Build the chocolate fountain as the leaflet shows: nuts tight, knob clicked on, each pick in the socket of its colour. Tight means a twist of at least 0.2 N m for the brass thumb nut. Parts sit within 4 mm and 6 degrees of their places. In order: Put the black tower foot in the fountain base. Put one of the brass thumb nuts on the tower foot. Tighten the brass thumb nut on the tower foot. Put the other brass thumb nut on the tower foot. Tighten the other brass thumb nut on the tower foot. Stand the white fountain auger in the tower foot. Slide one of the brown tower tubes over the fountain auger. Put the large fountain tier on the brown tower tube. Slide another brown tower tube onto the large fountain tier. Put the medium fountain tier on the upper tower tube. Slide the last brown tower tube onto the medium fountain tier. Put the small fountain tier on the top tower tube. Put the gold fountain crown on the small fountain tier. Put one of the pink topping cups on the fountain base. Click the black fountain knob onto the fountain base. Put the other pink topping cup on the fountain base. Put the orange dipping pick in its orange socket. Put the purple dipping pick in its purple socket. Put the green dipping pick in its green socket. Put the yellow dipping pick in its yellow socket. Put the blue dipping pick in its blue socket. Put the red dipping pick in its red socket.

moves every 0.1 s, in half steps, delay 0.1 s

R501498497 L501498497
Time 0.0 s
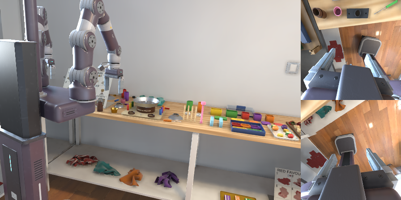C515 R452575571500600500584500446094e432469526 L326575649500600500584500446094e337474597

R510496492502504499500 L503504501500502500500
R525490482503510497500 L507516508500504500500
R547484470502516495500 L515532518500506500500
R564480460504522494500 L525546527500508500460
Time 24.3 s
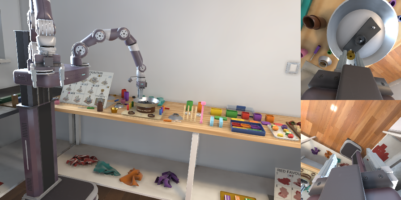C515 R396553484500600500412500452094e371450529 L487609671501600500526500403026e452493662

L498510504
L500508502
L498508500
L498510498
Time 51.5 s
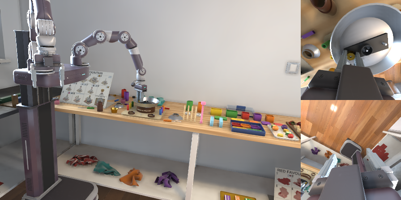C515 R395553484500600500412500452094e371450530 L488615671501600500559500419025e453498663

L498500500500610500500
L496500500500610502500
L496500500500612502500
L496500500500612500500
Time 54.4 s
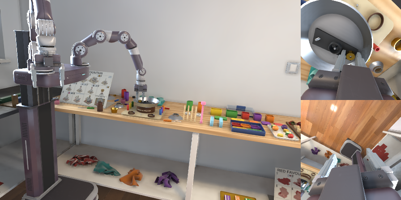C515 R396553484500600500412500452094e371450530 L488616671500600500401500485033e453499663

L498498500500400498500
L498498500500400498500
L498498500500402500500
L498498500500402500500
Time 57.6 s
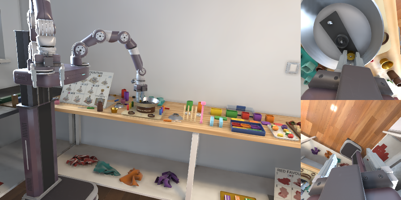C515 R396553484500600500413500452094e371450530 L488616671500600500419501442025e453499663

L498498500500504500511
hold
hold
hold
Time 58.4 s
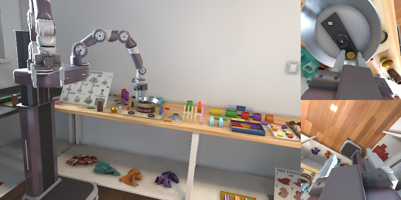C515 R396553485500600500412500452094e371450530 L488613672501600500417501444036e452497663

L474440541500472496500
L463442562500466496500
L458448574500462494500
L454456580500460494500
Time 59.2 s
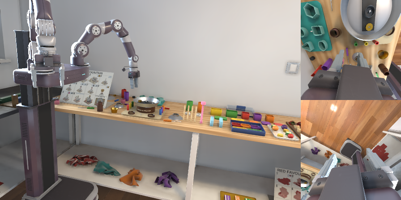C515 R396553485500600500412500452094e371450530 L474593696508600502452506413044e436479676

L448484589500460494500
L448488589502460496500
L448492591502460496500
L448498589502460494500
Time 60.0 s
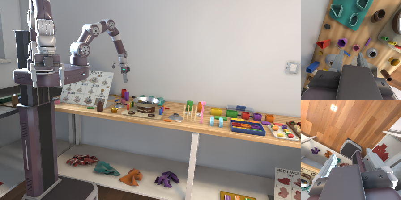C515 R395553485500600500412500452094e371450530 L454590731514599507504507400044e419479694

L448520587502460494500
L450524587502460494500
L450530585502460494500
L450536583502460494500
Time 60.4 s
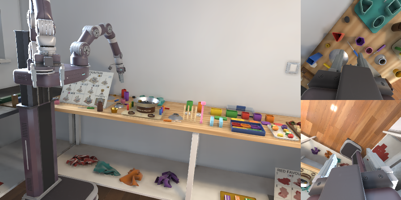C515 R395553485500600500413500452094e371450530 L443594752516598512536506407044e413486704

L452542580502460494500
L454548576502460496500
L457556572502460496500
L461564566502460494500
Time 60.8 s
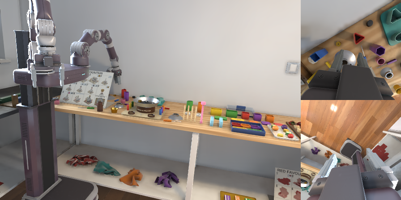C515 R395553485500600500412500452094e371450530 L433603769515597516561503421044e407498713

L467570556502462494500
L474572543502466494500
L483564527504472496500
L491554512504478498500
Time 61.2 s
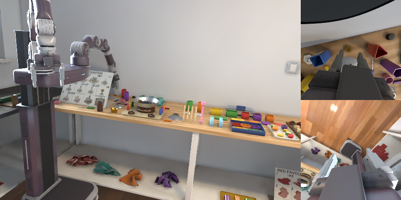C515 R395553485500600500412500452094e371450530 L426617781515597520580500440044e403516719

L498534504502488498500
L500520498
L500508498
hold
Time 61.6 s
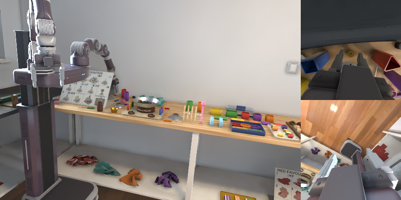C515 R395553485500600500413500452094e371451530 L425625783514597522586499449044e403524720

hold
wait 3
L502498496
hold
hold
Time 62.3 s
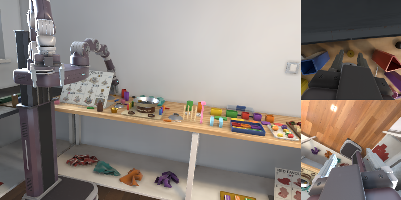C515 R395553485500600500412500452094e371450530 L425626783514597522586499449044e403525720

hold
L500502498500486500500
L500506498500472502500
L498508498502466502500
L498508498502466502500
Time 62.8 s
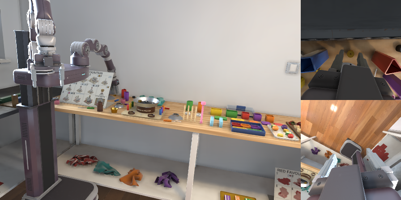C515 R395553485500600500412500452094e371450530 L425627782511597523590500457044e404525719

L498516498500472500500
L500520498500480500500
L500522498
L500516498
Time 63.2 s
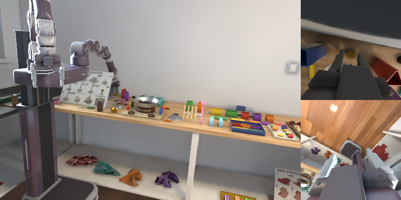C515 R395553485500600500413500452094e371450530 L425630782506597525597500476044e406529719

L498508498
hold
hold
L500498498500500500477
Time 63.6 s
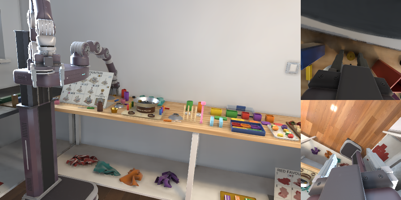C515 R395553485500600500413500452094e371450530 L425633783506597525597500477044e406531719

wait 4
L500498498500500500494
hold
hold
L500486498
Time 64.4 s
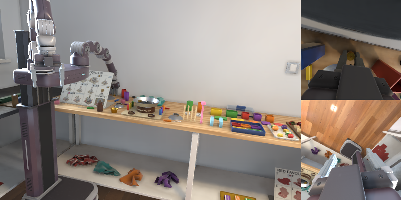C515 R395553485500600500413500452094e371450530 L425633783506597525597500477026e406531719

L500472498
L502448498
L506426492
L515408479
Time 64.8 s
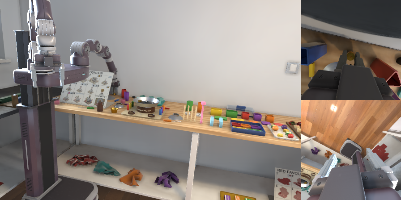C515 R395553485500600500413500452094e371451530 L425629782506597525597500477026e406526719

L526402463
L539410444
L551424431
L558442423
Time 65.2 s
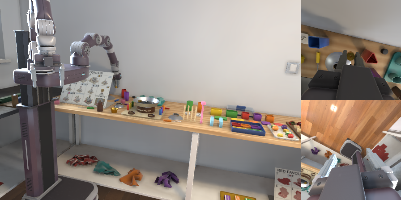C515 R395553485500600500412500452094e371450530 L429611777506596526597500477026e409505714

L564454417
L568466411500506500500
L568474409500512500500
L568480407498520500500
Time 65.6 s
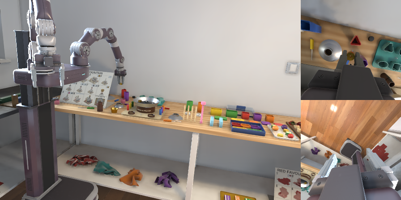C515 R395553485500600499412500452094e371450530 L443599759506596526597501476026e417491704

L570484407498528500500
L570490407498532500500
L570494407498532498500
L569498405498532498500
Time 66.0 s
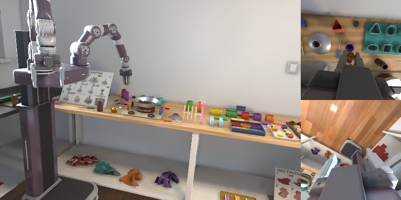C515 R395553485500600500413500452094e371450530 L458596740510596525591501459026e425485694

L569500405498532500500
L569502405500532500500
L570504407500532498500
L569506405498532498500
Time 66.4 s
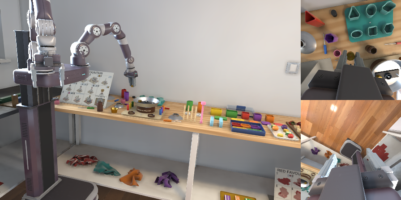C515 R396553485500600500413500452094e371450530 L470596723514597522581501442026e433484684

L569508405498532500500
L569510405498534500500
L569510405498534498500
L567512405500532498500
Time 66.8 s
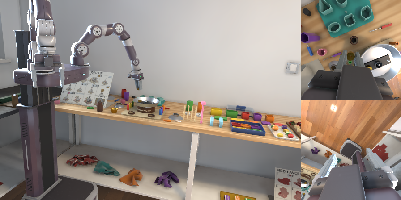C515 R396553485500600500413500452094e371450530 L485598703519597518566501425026e441485674

L568514407500532498500
L568516407498532500500
L568516409498532500500
L560516417498528498500
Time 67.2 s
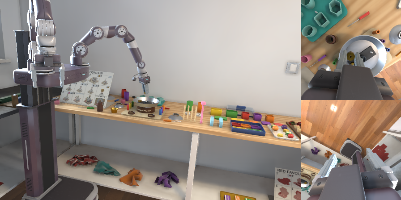C515 R396553484500600500413500452094e371450530 L501601682522597512544501410026e448490664

L549516432500524498500
L536518450500518498500
L522520467498514498500
L509518484
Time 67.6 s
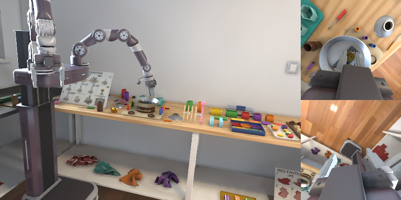C515 R396553484500600500413500452094e371450530 L512605667524597508528501404026e454496656

L502512496500502500500
L498506500
hold
hold
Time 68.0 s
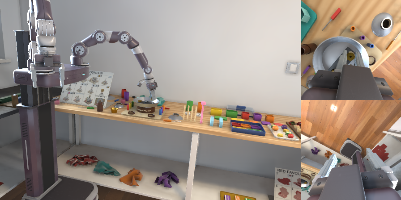C515 R396553485500600500413500452094e371450530 L513608665525597507525500403026e455499655

hold
hold
L498498502
L498498504
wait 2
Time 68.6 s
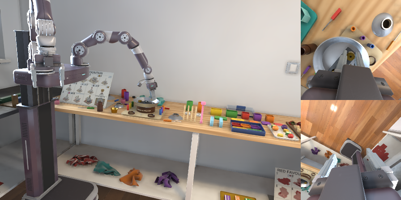C515 R396553484500600500412500452094e371450530 L513608665525597507525501403026e455499655

hold
L496500498
L494504496
L494508496500500498500
L496508496
L496508498
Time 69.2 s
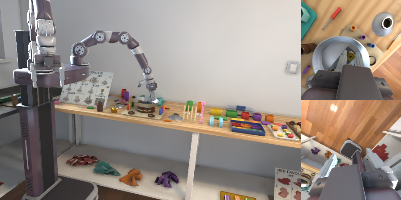C515 R396553484500600500412500452094e371450530 L513609665525597507525500403026e455500655

L496510500
L498510500
L498510500
L498510500
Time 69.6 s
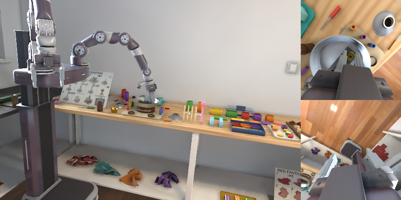C515 R396553484500600500413500452094e371450530 L512612665525596507525500403026e456501655

L498510500
L498506500
L498498500
hold
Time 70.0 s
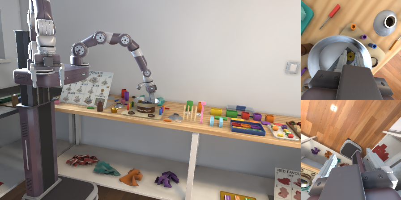C515 R395553484500600500413500452094e371450530 L513613665526596507525500403026e456503655

hold
hold
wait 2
L498498500500500500511
hold
